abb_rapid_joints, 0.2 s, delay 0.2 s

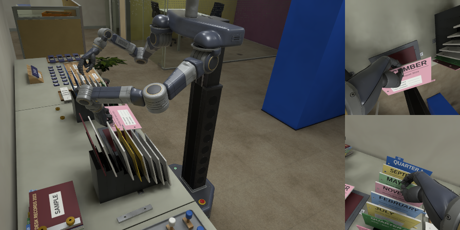R joints 83 56 -64 107 70 -80 21, 464 -319 274, 3 37 -93, 100 -6 1, 9, tips 21 65 111, 21 90 126, 4 87 125, -10 38 58, -21 38 55. L joints 14 71 -86 52 107 -92 55, 440 -4 164, -86 -39 -32, -36 3 93, 0, tips 22 -68 108, 22 -79 126, 3 -79 127, -10 -38 58, -21 -37 55. Torso joints 632. Base. Camera 742 1070 795, -45 -74 -49, -87 48 6
T_ROB_R: MoveAbsJ [82.7,56.0,-63.5,107.2,70.4,-79.6,20.5], vmax, fine, tool0;
T_ROB_R: g_MoveTo 8.5;
T_ROB_R: Set_thumb [20.8,64.7,111.4];
T_ROB_R: Set_index [20.9,89.6,125.6];
T_ROB_R: Set_middle [4.0,86.8,125.4];
T_ROB_R: Set_ring [-10.1,37.7,58.2];
T_ROB_R: Set_little [-21.2,37.5,54.7];
T_ROB_L: MoveAbsJ [13.8,71.1,-86.3,52.1,106.5,-91.9,55.0], vmax, fine, tool0;
T_ROB_L: g_MoveTo 0.0;
T_ROB_L: Set_thumb [21.5,-68.1,107.7];
T_ROB_L: Set_index [21.7,-78.5,126.4];
T_ROB_L: Set_middle [3.5,-78.9,127.0];
T_ROB_L: Set_ring [-10.0,-37.9,58.1];
T_ROB_L: Set_little [-20.9,-37.4,54.9];
Set_torso [631.8];
Set_base [0.0,0.0,0.0];

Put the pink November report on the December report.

T_ROB_R: g_MoveTo 8.3;
T_ROB_R: Set_thumb [20.8,64.8,111.4];
T_ROB_R: Set_index [21.0,89.8,125.7];
T_ROB_R: Set_middle [3.9,87.3,125.3];
T_ROB_R: Set_ring [-10.3,37.7,58.4];
T_ROB_R: Set_little [-20.4,37.8,54.4];
T_ROB_L: MoveAbsJ [11.7,71.3,-87.2,49.7,105.6,-92.5,56.3], vmax, fine, tool0;
T_ROB_L: Set_thumb [22.5,-80.5,95.9];
T_ROB_L: Set_index [21.4,-62.9,124.2];
T_ROB_L: Set_middle [3.9,-74.0,125.6];
T_ROB_L: Set_ring [-10.2,-37.8,58.2];
T_ROB_L: Set_little [-20.3,-37.5,54.7];
